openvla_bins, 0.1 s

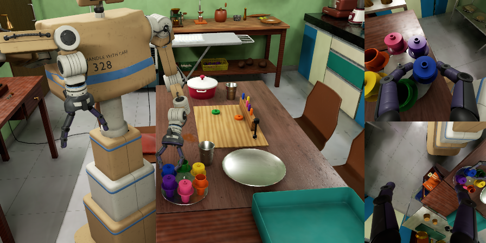R -312 43 1027, 2 88 48, 74 -34 59, 126, tips 0 -74 146, 0 74 147. L -57 187 1316, -15 91 -39, -98 -8 19, 46, tips 0 30 146, 0 -32 146. Base. Camera 882, -2 -88 -48

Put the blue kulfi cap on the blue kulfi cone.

128 128 128 128 128 128 255 128 128 128 128 128 128 128 128 128 128 128 128 104 128 130 128 128 126 128 128 128 128
